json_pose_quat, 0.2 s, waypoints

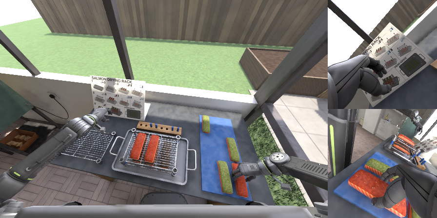R 232 -401 29, -23 10 -97, 20 98 5, 43, tips 13 11 104, 20 67 105, 6 66 105, -8 34 53, -18 33 48. L 529 330 178, 39 -1 -92, -91 14 -39, 27, tips 13 -19 105, 20 -59 105, 6 -59 105, -8 -34 56, -18 -33 50. Base. Head 0 49. Camera 131 -1 702, 66 0 -75, 0 -100 0
{"right": {"position": [0.232, -0.401, 0.029], "rotation": [0.122, -0.099, -0.987, -0.038], "gripper": 0.043, "thumb": [0.013, 0.011, 0.104], "index": [0.020, 0.067, 0.105], "middle": [0.006, 0.066, 0.105], "ring": [-0.008, 0.034, 0.053], "little": [-0.018, 0.033, 0.048]}, "left": {"position": [0.529, 0.330, 0.178], "rotation": [0.147, -0.641, 0.741, -0.134], "gripper": 0.027, "thumb": [0.013, -0.019, 0.105], "index": [0.020, -0.059, 0.105], "middle": [0.006, -0.059, 0.105], "ring": [-0.008, -0.034, 0.056], "little": [-0.018, -0.033, 0.050]}, "base": [0.000, 0.000, 0.000], "head": [0.000, 0.849]}

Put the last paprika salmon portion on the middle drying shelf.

{"right": {"position": [0.233, -0.399, 0.067], "gripper": 0.027, "thumb": [0.014, 0.026, 0.102], "index": [0.019, 0.058, 0.104], "middle": [0.005, 0.057, 0.103], "ring": [-0.008, 0.034, 0.051], "little": [-0.017, 0.034, 0.046]}, "left": {"ring": [-0.008, -0.033, 0.055]}}
